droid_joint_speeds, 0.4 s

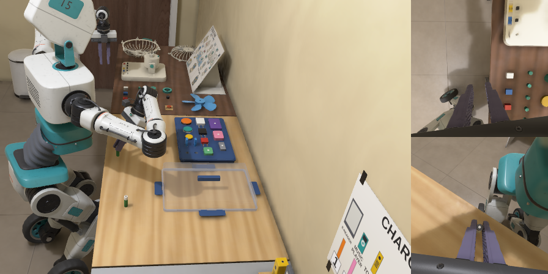R joints 82 64 -77 135 -57 106 -103, 186 -235 70, -53 1 -85, 2 100 0, 12. L joints 136 71 -118 103 -73 102 102, 400 400 162, 1 0 -100, 95 -31 0, 26. Torso joints 206. Base. Camera -403 -1572 1091, 52 66 -55, 82 -56 10

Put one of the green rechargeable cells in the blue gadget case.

[0.10, 0.17, 0.06, -0.60, 0.04, 0.16, -0.03, 1.00, -0.01, 0.01, -0.01, 0.01, -0.01, -0.02, 0.00, 0.80, 0.008, 0.000, 0.000, 0.000]
